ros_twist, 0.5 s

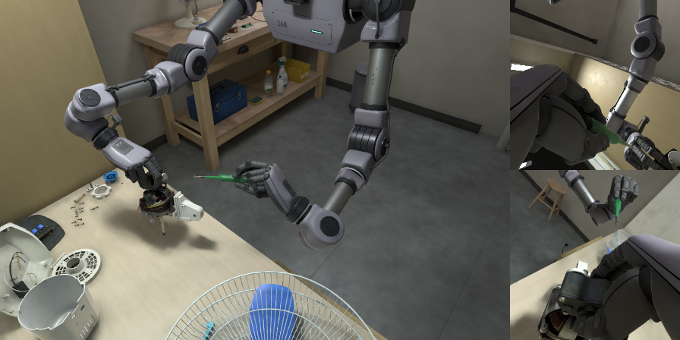R 611 -80 215, -4 19 -98, -32 93 19, 36, tips 16 16 124, 22 66 125, 5 69 125, -12 43 55, -28 40 51. L 499 148 280, 47 -87 -12, 33 30 -89, 9, tips 15 -33 124, 21 -57 125, 5 -56 125, -12 -43 56, -28 -40 50. Base. Camera 889 581 797, -54 -53 -65, -67 74 -4

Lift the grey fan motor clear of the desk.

right_twist: {linear: {x: 0.016, y: 0.007, z: 0.030}, angular: {x: 0.00, y: 0.00, z: 0.00}}
right_gripper: {position: 0.021}
right_thumb: {thumb_x: 0.000, thumb_y: 0.000, thumb_z: 0.000}
right_index: {index_x: 0.000, index_y: 0.000, index_z: 0.000}
right_middle: {middle_x: 0.000, middle_y: 0.000, middle_z: 0.000}
right_ring: {ring_x: 0.000, ring_y: 0.000, ring_z: 0.000}
right_little: {little_x: 0.000, little_y: 0.000, little_z: 0.000}
left_twist: {linear: {x: 0.023, y: -0.044, z: -0.015}, angular: {x: 0.26, y: -0.57, z: -0.07}}
left_gripper: {position: 0.000}
left_thumb: {thumb_x: 0.000, thumb_y: 0.000, thumb_z: 0.000}
left_index: {index_x: 0.000, index_y: 0.000, index_z: 0.000}
left_middle: {middle_x: 0.000, middle_y: 0.000, middle_z: 0.000}
left_ring: {ring_x: 0.000, ring_y: 0.000, ring_z: 0.000}
left_little: {little_x: 0.000, little_y: 0.000, little_z: 0.000}
cmd_vel: {linear: {x: 0.000, y: 0.000}, angular: {z: 0.000}}
